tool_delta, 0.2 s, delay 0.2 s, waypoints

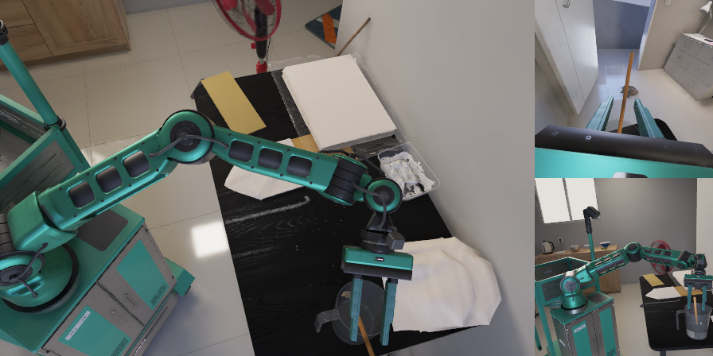R 197 830 174, -11 50 -86, -99 0 13, 48. Camera 1027, 0 84 55, 100 0 0

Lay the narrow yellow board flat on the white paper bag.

R497501472500500500552
